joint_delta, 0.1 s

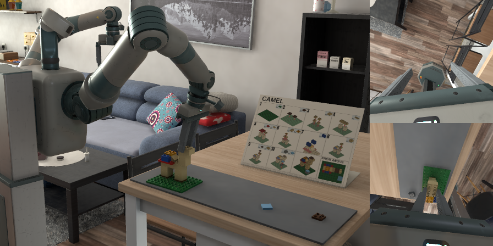R joints 12 131 -28 132 -46 55 89, 317 -437 1034, -4 26 -97, -98 -18 0, 30. L joints 124 48 -93 105 -62 105 -85, 518 268 1204, 0 0 -100, 58 -82 0, 128. Torso joints 674. Base. Camera -783 -1595 1546, 67 70 -26, 73 -69 1

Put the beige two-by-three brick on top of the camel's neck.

R495502504500499502503516 B500500500
